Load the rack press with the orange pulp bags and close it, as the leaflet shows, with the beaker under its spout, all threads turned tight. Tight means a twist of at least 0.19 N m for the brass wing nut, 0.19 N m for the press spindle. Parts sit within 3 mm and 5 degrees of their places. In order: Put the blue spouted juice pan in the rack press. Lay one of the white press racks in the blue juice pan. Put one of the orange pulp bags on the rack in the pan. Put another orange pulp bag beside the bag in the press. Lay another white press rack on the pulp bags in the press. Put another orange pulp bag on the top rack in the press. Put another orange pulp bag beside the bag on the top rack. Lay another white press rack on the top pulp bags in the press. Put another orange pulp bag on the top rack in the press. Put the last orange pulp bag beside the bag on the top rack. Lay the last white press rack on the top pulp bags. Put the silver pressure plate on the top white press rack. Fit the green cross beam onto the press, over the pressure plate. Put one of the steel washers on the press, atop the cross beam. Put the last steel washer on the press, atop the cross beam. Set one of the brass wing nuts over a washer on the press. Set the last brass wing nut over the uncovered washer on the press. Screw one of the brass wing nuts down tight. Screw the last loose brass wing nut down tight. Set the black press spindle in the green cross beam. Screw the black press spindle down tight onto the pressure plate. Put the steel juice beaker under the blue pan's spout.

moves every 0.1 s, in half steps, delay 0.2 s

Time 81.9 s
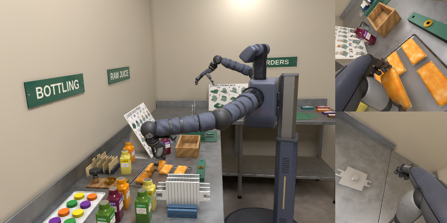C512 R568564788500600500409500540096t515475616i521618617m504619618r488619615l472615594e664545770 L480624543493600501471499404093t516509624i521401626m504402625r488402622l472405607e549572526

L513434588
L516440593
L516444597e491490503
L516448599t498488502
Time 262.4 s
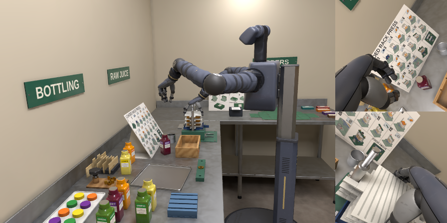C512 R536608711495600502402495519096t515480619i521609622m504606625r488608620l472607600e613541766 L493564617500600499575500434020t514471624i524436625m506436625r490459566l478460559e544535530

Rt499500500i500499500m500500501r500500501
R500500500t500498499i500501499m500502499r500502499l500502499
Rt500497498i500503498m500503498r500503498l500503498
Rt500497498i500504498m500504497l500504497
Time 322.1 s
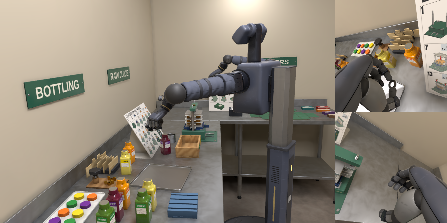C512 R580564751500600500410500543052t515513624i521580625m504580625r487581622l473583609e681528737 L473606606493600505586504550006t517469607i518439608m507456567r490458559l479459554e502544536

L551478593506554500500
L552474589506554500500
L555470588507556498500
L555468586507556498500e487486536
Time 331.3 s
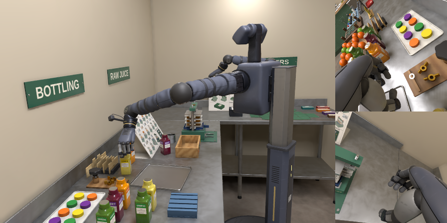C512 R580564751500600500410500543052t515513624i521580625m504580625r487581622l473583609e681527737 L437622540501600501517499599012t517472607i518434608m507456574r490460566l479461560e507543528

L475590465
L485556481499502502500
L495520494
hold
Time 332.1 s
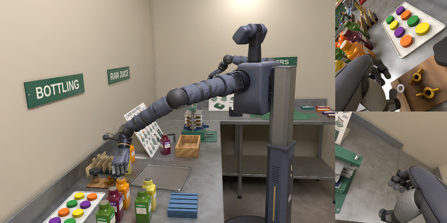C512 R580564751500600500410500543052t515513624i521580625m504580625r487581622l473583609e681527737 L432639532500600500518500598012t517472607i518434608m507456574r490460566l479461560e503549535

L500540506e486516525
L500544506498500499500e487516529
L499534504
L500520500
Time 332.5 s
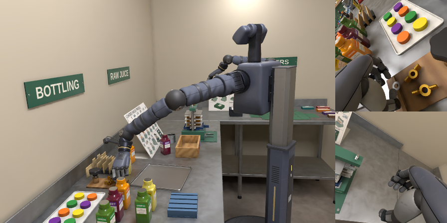C512 R580564751500600500410500543052t515513624i521580625m504580625r487581622l473583609e681527737 L432645533500600500518500598012t517472607i518434608m507456574r490460566l479461560e501551538

hold
Lt500499500
Lt500496500i500504500
Lt500495500
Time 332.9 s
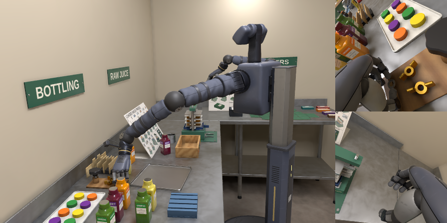C512 R580564751500600500410500543052t515513624i521580625m504580625r487581622l473583609e681527737 L432648533500600500518500598012t517472606i518434607m507456574r490460566l479461560e500553541

Li500504500
Li500504500
Li500504500
Lt500502500i500500501
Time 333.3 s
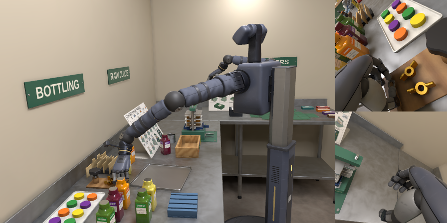C512 R580564751500600500410500543052t515513624i521580625m504580625r487581622l473583609e681527737 L432648533500600500518500598006t517468606i518438607m507456574r490460566l479461560e500553541

Lt500499499i500502499m500500498r500499499l500500499
Lt500498499i500503499m500500497r500500497l501500497
Lt501497499i501504499m500500497
Lm500500497r500500497
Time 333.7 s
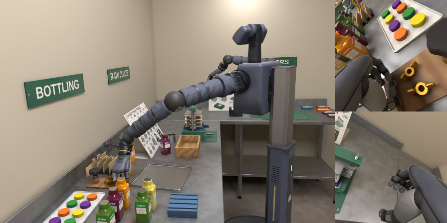C512 R580564751500600500410500543052t515513624i521580625m504580625r487581622l473583609e681527737 L432648533500600499518501598006t517468606i518439607m507456573r490460565l479461559e500553541

Lt500497499m500500497r500500497l500500497
Lm500500497
Lm500500497r500500497
L499502502m500500497l500499498
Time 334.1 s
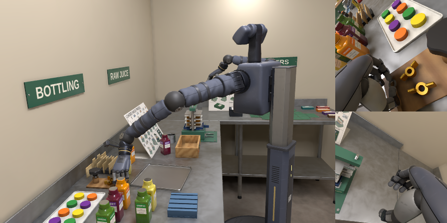C512 R580564751500600500410500543052t515513624i521580625m504580625r487581622l473583609e681527737 L432648533500600499518501598006t518468606i518439608m507456569r491460561l479461555e500553541

L499496502
L499488502m500500497r499499498
L500474500
L502466499m500499498l500499499
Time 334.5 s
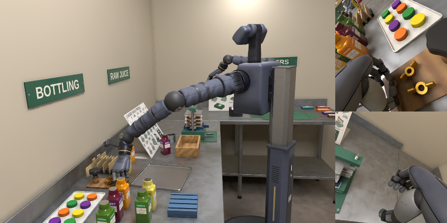C512 R580564751500600500410500543052t515513624i521580625m504580625r487581622l473583609e681527737 L432647533500600500518500598005t518468607i518439608m507456566r490460559l479460553e500553540

L502476501
Lr500498499
hold
hold
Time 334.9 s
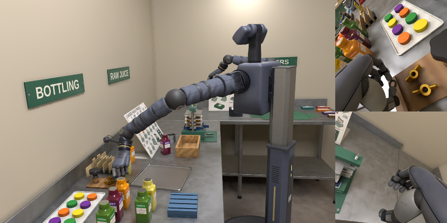C512 R580564751500600500410500543052t515513624i521580625m504580625r487581622l473583609e681527737 L432642533500600500518500598006t518468607i518439608m507455564r490459558l478459552e501550537

hold
L505456512
L511412524
L514394536
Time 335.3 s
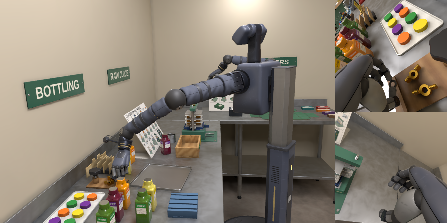C512 R580564751500600500410500543052t515513624i521580625m504580625r487581622l473583609e681527737 L432642533501600499518500598006t518468607i518439608m507455564r490458557l478459552e501550537

L516398545
L515410559
L518422572500504500500
L524438587502514501500
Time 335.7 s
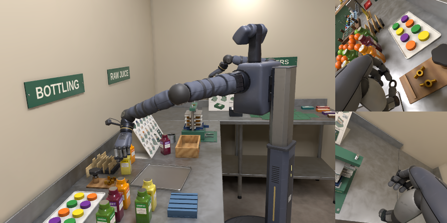C512 R580564751500600500410500543052t515513624i521580625m504580625r487581622l473583609e681527737 L436618544500600500518500598006t518468607i518439608m507455564r490458557l478459552e506543530

L528452592501526502500e495486503
L533466598501534502500e494488506
L536478601501538502500e491494510
L540488602501538502500e490498514
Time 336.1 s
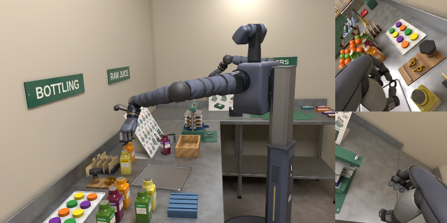C512 R580563751500600500410500543052t515513624i521580625m504580625r487581622l473583609e681527737 L441607563498600501534500594006t518468607i518439608m507455564r490458557l478459552e505540530

L542492601501540502500e488498517
L543494599502540501500e485496521
L545494599504540501500
L547494598503540503500
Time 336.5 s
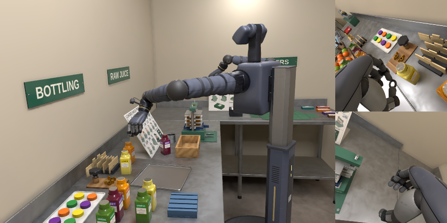C512 R580564751500600500410500543052t515513624i521580625m504580625r487581622l473583609e681527737 L450604585497600502560501580006t518468607i518439608m507455564r490458557l478459552e503540534

L550494597503538503500
L550490597504538501500
Re500502500 L550488597504538501500e479492542
L551486595504540501500e480488546
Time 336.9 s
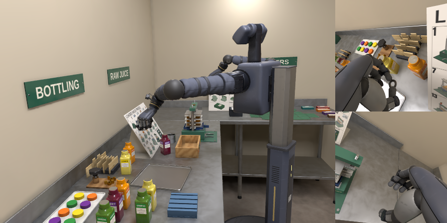C512 R580564751500600500410500543052t515513624i521580625m504580625r487581622l473583609e681527737 L459603604495600505578501562006t518468607i518439608m507455564r490458557l478459552e500540539

L551484595504540501500
L551482595504540501500
L551482593504540499500
L553480594504540499500e484488552
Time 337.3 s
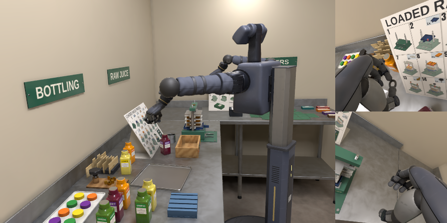C512 R580564751500600500410500543052t515513624i521580625m504580625r487581622l473583609e681527737 L471600624496600508593500537006t518468607i518439608m507455564r490458557l478459552e495538549

L553478594504540499500e486484559
L551474593504538501500e488486561
L552474591504538499500e491490562
L552474591504538499500e493486558
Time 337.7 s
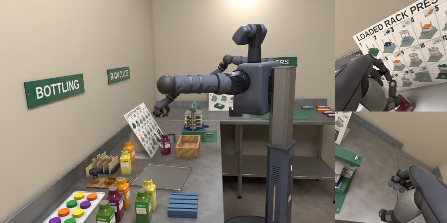C512 R580564751500600500410500543052t515513624i521580625m504580625r487581622l473583609e681528737 L482595645499599512600500508006t518468607i518439608m507455564r490458557l478459552e492536561

L552474591504538499500
L551474593504538499500
L551478593505538497500
L551478593505540497500e504490562
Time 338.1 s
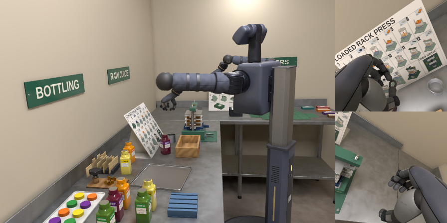C512 R580563751500600500410500543052t515513624i521580625m504580625r487581622l473583609e681527737 L493590665503599514598500479006t518468607i518439608m507455564r490458557l478459552e490534575

L551480593504540499500e506490562
L551482593504540499500e511492568
L553486594505538497500e512498564
L555488594505538497500e516502570
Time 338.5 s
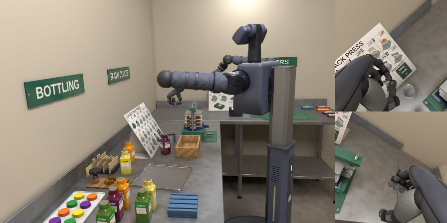C512 R580564751500600500410500543052t515513624i521580625m504580625r487581622l473583609e681527737 L505585685508599514587500452006t518468607i518439608m507455564r490458557l478459552e491532589

L555492594505540497500e519506568
L555498594505540497500e524508572
L556504592503538497500e528514573
L558506591503538497500e532516573
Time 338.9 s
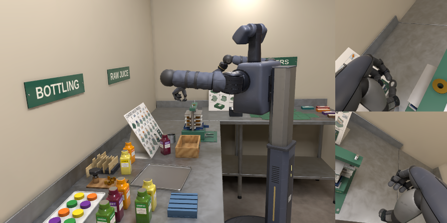C512 R580564751500600500410500543052t515513624i521580625m504580625r487581622l473583609e681527737 L519583708515598513567500426006t518468607i518439608m507455564r490458557l478459552e496532608

L558510591503538497500e538520574
L558514591503538497500e543524572
L556514584503536497500e547522571
L534510552503522497500e531518543
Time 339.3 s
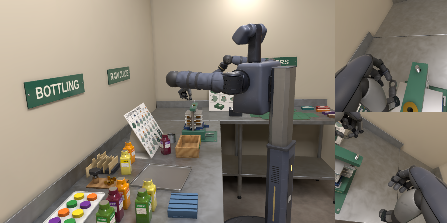C512 R580564751500600500410500543052t515513624i521580625m504580625r487581622l473583609e681527737 L530585725520597510546499411006t518468607i518439608m507455564r490458557l478459552e502535620

L511504518
hold
hold
hold
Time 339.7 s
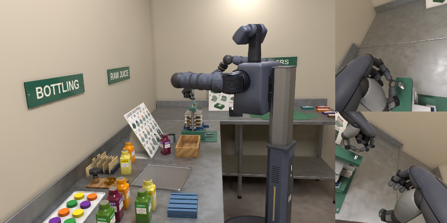C512 R580564751500600500410500543052t515513624i521580625m504580625r487581622l473583609e681527737 L537586734523597508534500406006t518468607i518439608m507455564r490458557l478459552e509538630

hold
L500502500
hold
hold
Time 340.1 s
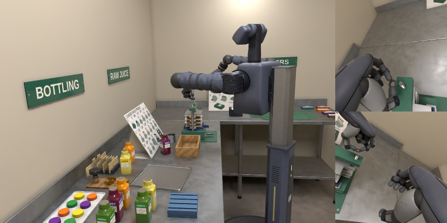C512 R580564751500600500410500543052t515513624i521580625m504580625r487581622l473583609e681527737 L536587734523597508534500406006t518468607i518439608m507455564r490458557l478459552e509538630

L499500498
hold
L502500501
L510500501
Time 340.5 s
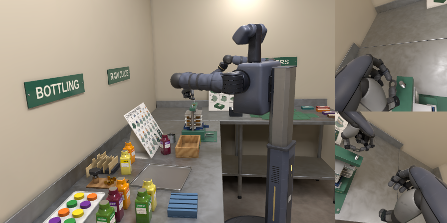C512 R580564751500600500410500543052t515513624i521580625m504580625r487581622l473583609e681527737 L536587734523597508534500406006t518468607i518439608m507455564r490458557l478459552e509539630

L516502501
L516504501499500502500
L512506502
L508504502
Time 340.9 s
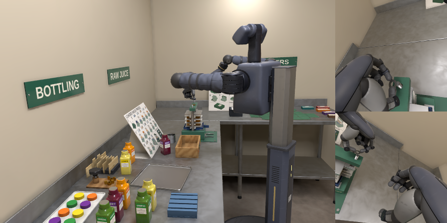C512 R580564751500600500410500543052t515513624i521580625m504580625r487581622l473583609e681527737 L538587734523597508534500406006t518468607i518439608m507455564r490458557l478459552e509539630

L505504504
L503502503499500504500
L504502501498500508500
L504500499496500511500
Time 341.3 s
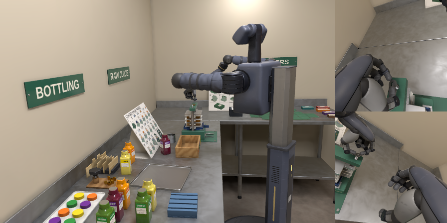C512 R580564751500600500410500543052t515513624i521580625m504580625r487581622l473583609e681527737 L540588735521597508534500406006t518468607i518439608m507455564r490458557l478459552e510539632

L504500499495500515500
L502500501493502517500
L502500501492500519500
L502500501494500519500
